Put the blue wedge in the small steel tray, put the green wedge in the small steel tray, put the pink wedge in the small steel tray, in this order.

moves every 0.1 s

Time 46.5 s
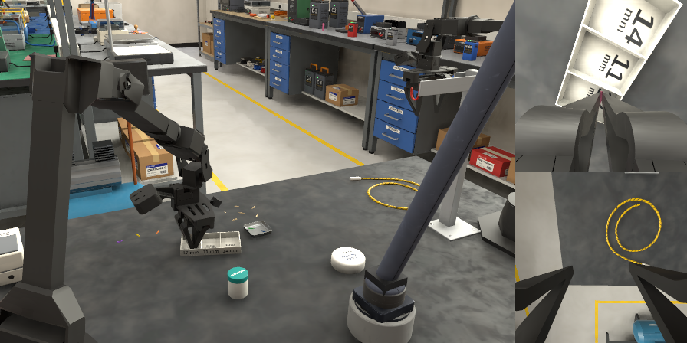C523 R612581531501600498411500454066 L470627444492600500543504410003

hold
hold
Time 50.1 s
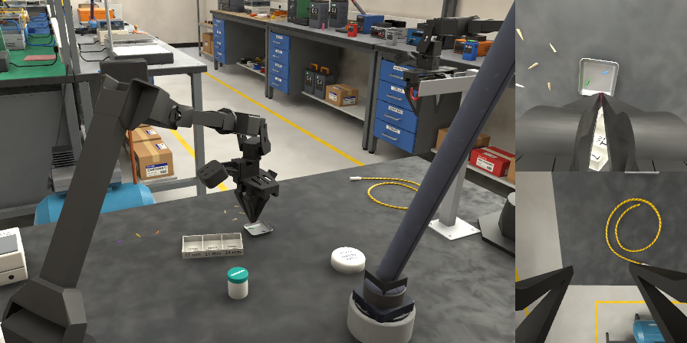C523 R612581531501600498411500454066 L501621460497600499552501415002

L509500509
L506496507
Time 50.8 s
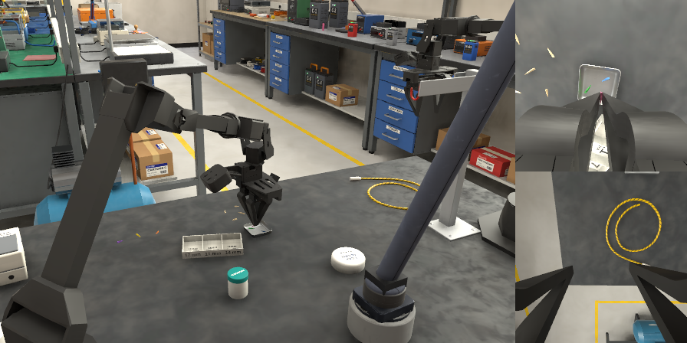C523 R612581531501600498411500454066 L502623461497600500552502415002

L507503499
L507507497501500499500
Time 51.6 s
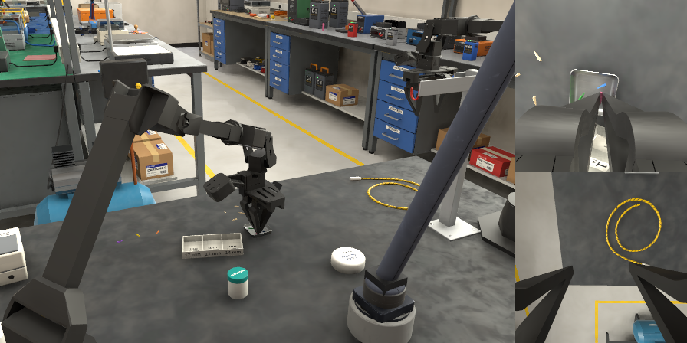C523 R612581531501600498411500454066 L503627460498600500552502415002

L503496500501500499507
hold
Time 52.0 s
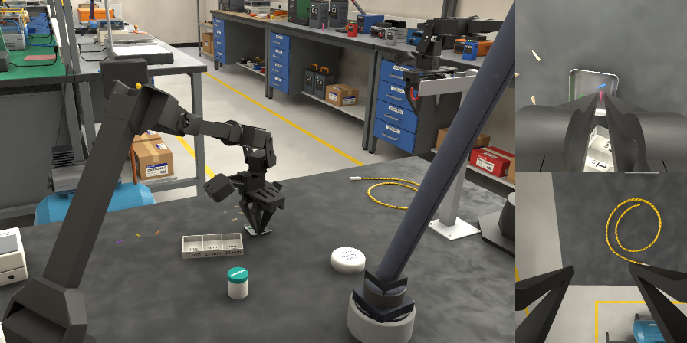C523 R612581531501600498411500454066 L503628460498600500552502415008

hold
hold
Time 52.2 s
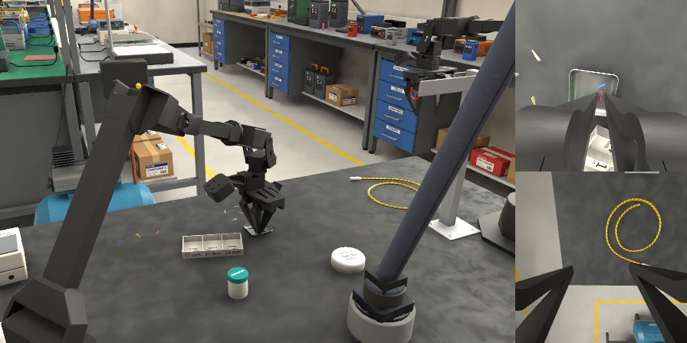C523 R612581531501600498411500454066 L503628460498600500552502415008

hold
L503491502
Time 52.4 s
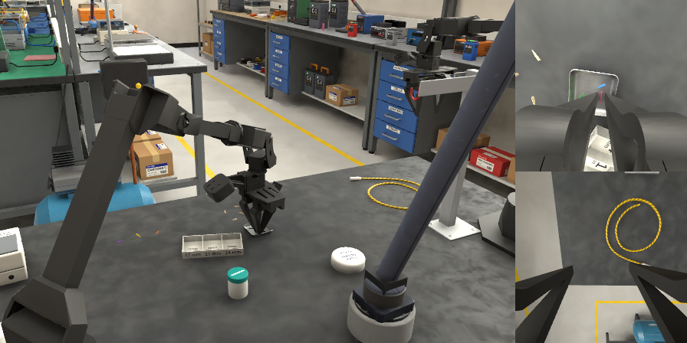C523 R612581531501600498411500454066 L503628460498600500552502415008

L504473505504500498500
L503451507506500496500
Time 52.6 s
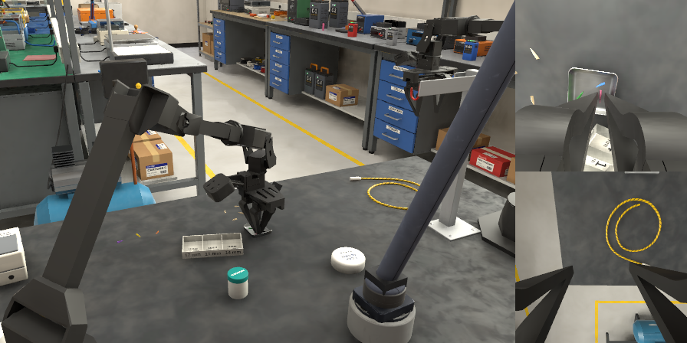C523 R612581531501600498411500454066 L503628460497600499552501415008

L500435501
L497425494506500496500
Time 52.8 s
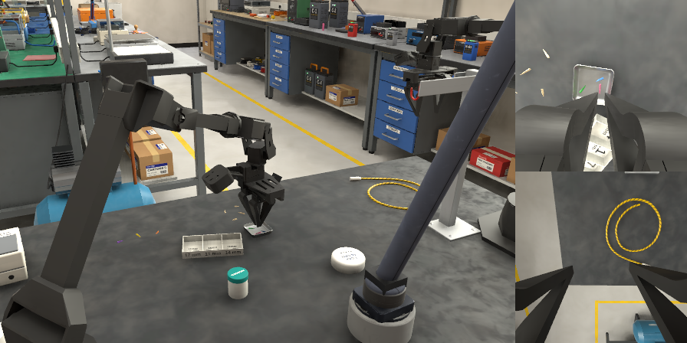C523 R612581531501600498411500454066 L503620459498600501552502415008

L493428487
L491438484
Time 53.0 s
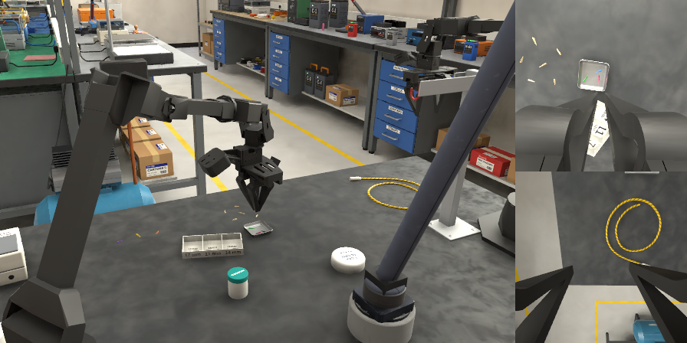C523 R612581531501600498411500454066 L502611457499600502552502415008

L494449489503500498500
L498458495504500498500
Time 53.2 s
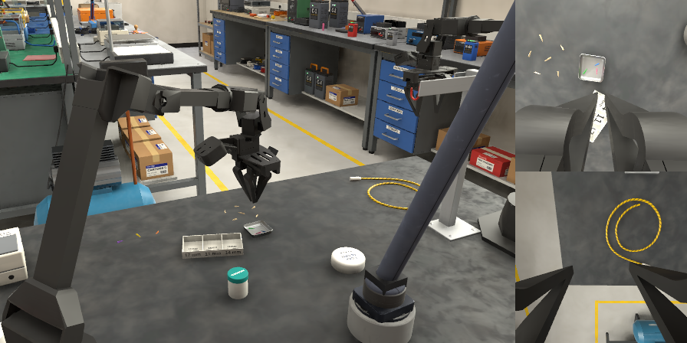C523 R612581531501600498411500454066 L500605455499600502552502415008

L501468499
hold
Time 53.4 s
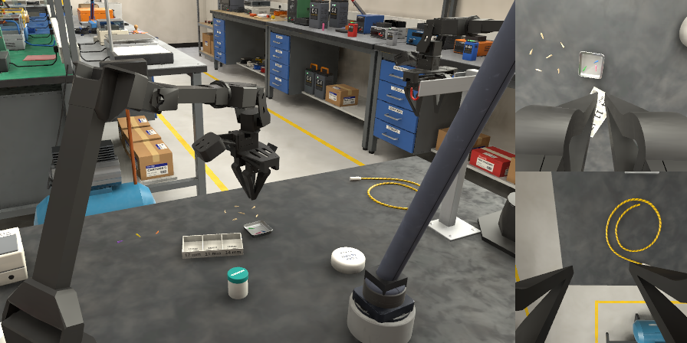C523 R612581531501600498411500454066 L500604454498600501552502415008

L503477503505500497500
hold
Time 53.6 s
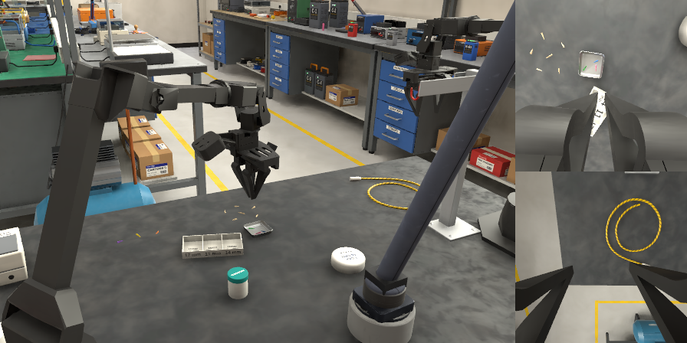C523 R612581531501600498411500454066 L500603454498600502552502415008

hold
hold
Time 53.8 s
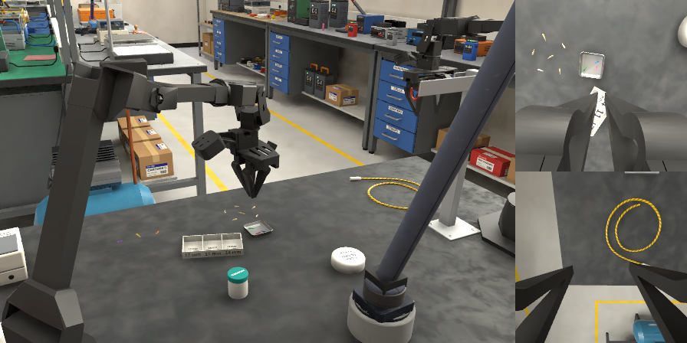C523 R612581531501600498411500454066 L500603454499600502552502415008

hold
L503481503
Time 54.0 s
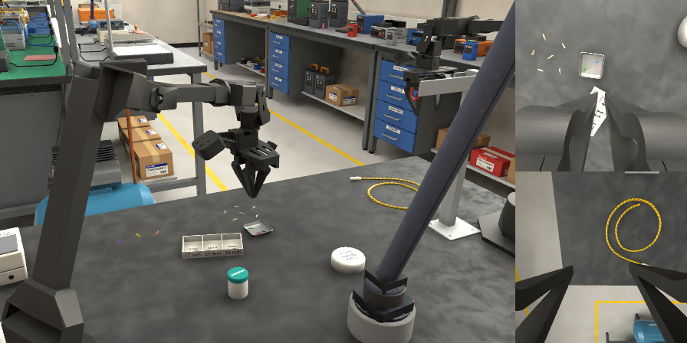C523 R612581531501600498411500454066 L500603455499600502552502415008

hold
hold
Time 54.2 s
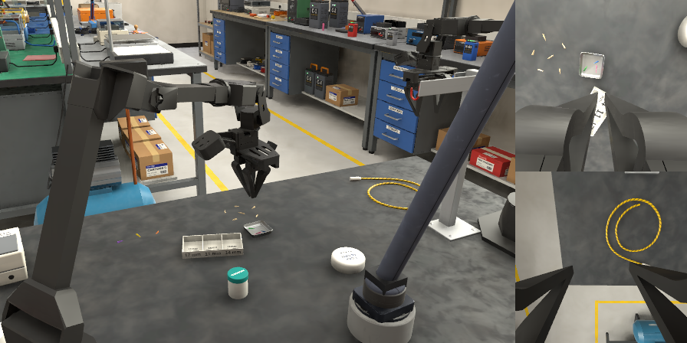C523 R612581531501600498411500454066 L500603455499600502552503415008

hold
hold
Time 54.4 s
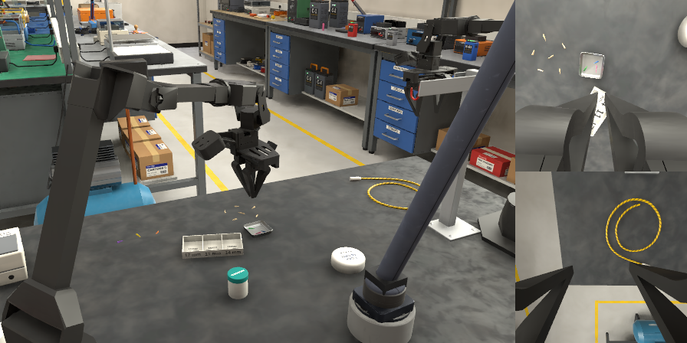C523 R612581531501600498411500454066 L500603455499600502552503415008

done
